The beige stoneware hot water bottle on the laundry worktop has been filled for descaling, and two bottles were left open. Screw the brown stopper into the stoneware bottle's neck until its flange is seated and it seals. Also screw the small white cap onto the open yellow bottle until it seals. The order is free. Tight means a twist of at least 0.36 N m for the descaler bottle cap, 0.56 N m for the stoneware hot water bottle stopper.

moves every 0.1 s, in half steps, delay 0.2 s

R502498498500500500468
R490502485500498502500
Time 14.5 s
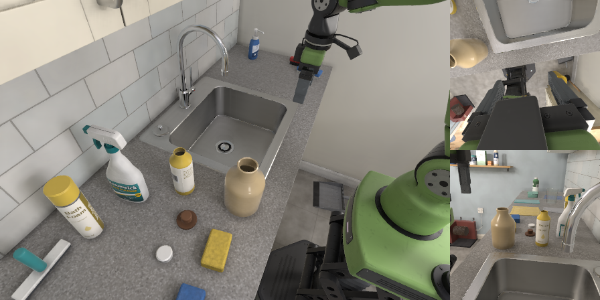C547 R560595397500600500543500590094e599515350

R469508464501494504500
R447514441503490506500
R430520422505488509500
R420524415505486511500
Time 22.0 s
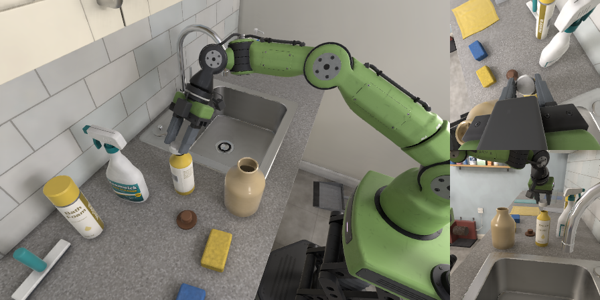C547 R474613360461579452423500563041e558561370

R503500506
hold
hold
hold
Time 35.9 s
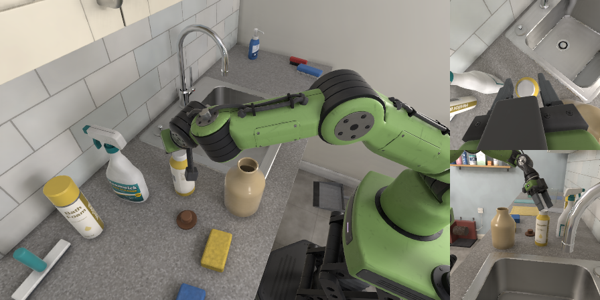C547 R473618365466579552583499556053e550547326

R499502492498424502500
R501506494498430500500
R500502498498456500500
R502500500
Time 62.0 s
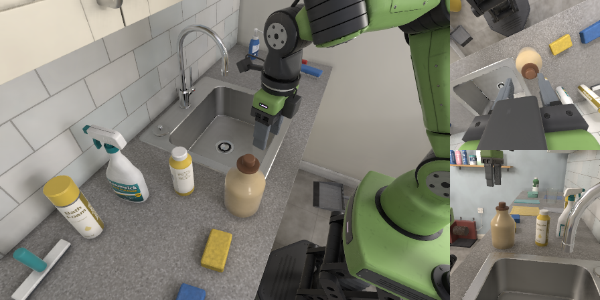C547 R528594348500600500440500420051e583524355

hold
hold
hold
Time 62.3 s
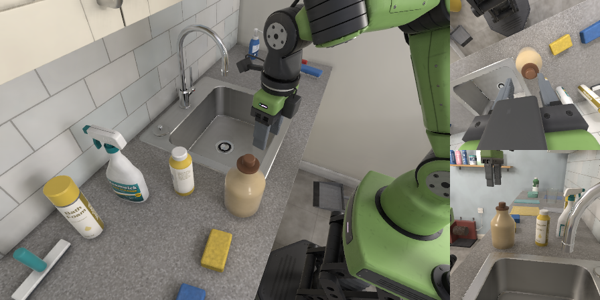C547 R528594348500600500440500420051e582524355

hold
hold
hold
hold
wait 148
done
